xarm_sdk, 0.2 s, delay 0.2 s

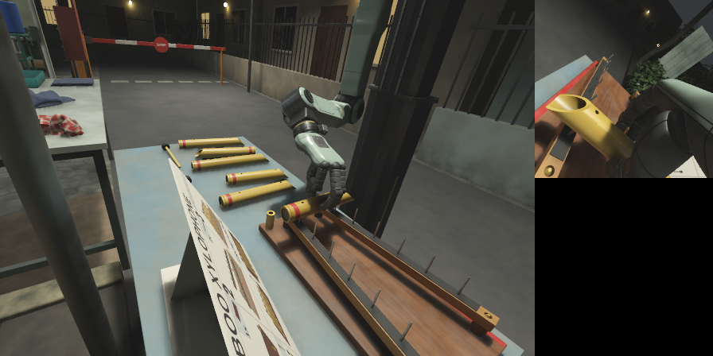R 339 383 125, 10 28 -96, -28 93 24, 35, tips 20 27 148, 31 82 150, 8 82 149, -13 51 67. Base. Camera 618 862 463, -24 -85 -48, -97 23 9
arm.set_servo_cartesian([339.2, 383.4, 124.8, 165.9, 10.0, -165.7])
arm.set_gripper_position(260)
arm.move_thumb(19.9, 27.4, 148.5)
arm.move_index(31.0, 81.6, 150.1)
arm.move_middle(7.7, 81.7, 149.4)
arm.move_ring(-13.5, 51.4, 67.1)
base.move(0.0, 0.0, 0.0)

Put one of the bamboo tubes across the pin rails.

arm.set_servo_cartesian([339.3, 383.7, 114.9, 165.9, 10.1, -165.7])
arm.set_gripper_position(153)
arm.move_thumb(21.5, 47.9, 143.4)
arm.move_index(29.8, 71.5, 146.9)
arm.move_middle(7.9, 73.9, 146.3)
arm.move_ring(-13.4, 51.0, 67.4)
base.move(-0.1, 0.0, 0.0)
